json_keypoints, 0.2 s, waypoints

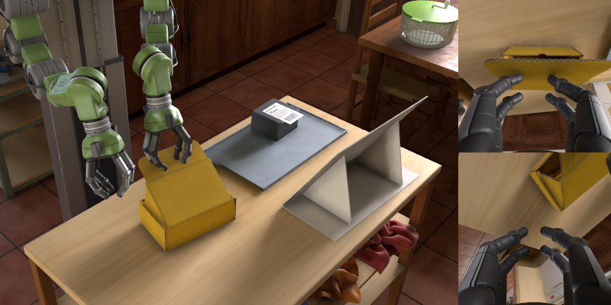R 572 -199 192, 35 1 -94, 61 76 24, 19, tips 18 -18 146, 18 17 146, -18 17 147, -18 -17 147. L 535 -26 184, 28 0 -96, 1 100 0, 39, tips 18 28 146, 18 -27 147, -18 -28 147, -18 28 147. Base. Camera 1579 -599 1068, -66 48 -59, 57 82 3
{"right": {"points": [530.4, -201.0, 304.1, 559.9, -214.1, 186.9, 583.7, -184.6, 196.1], "thumb": [18.4, -17.6, 146.2], "index": [18.4, 17.4, 146.2], "middle": [-18.4, 17.3, 146.5], "ring": [-18.4, -17.3, 146.5]}, "left": {"points": [501.6, -25.4, 299.3, 535.0, 3.9, 183.9, 534.2, -55.3, 183.8], "thumb": [18.2, 27.9, 146.2], "index": [18.4, -27.3, 146.6], "middle": [-18.4, -27.6, 146.7], "ring": [-18.4, 27.7, 146.5]}, "base": [0.0, 0.0, 0.000]}

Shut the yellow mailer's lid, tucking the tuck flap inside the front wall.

{"right": {"points": [543.6, -193.2, 302.9, 568.2, -200.2, 183.9, 599.9, -179.2, 196.0], "thumb": [18.4, -17.9, 146.3], "index": [18.4, 17.3, 146.3], "middle": [-18.4, 18.3, 146.8], "ring": [-18.4, -18.3, 146.8]}, "left": {"points": [490.0, -27.9, 291.2, 523.2, 2.6, 175.9, 522.8, -58.4, 175.8], "thumb": [18.2, 27.9, 146.1], "index": [18.4, -29.1, 146.4], "middle": [-18.4, -27.7, 146.6], "ring": [-18.4, 27.9, 146.5]}}
